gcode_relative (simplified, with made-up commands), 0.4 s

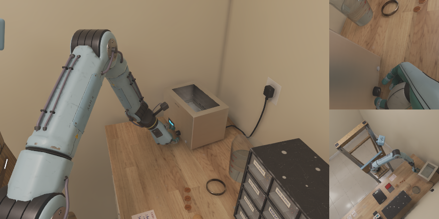R 671 447 42, 69 53 -50, 13 -77 -63, 20, tips 15 23 124, 15 71 125, 6 44 74, -10 40 66, -21 39 60. Camera 358 -433 785, 24 80 -55, 96 -28 1

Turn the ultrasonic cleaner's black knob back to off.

G91 G1 X5.5 Y4.7 Z-4.0 A0.0 B0.0 C0.0 S19.2
